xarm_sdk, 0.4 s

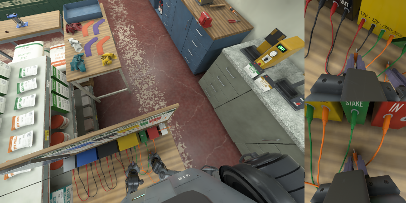R 108 25 32, 34 12 -93, 33 -94 0, 16. L 98 196 86, 34 10 -93, 29 -96 0, 11. Base. Camera 213 -19 1061, 34 -12 -93, -33 -94 0
right.set_servo_cartesian([108.0, 24.9, 32.3, -179.8, -21.1, 19.2])
right.set_gripper_position(149)
left.set_servo_cartesian([97.8, 195.6, 85.7, 179.7, -21.0, 16.8])
left.set_gripper_position(100)
base.move(0.0, 0.0, 0.0)

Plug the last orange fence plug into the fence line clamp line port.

right.set_servo_cartesian([108.3, 25.2, 29.1, -179.8, -21.0, 19.3])
right.set_gripper_position(208)
left.set_servo_cartesian([97.7, 195.8, 85.7, 179.7, -21.0, 16.8])
left.set_gripper_position(0)
base.move(0.0, 0.1, 0.0)
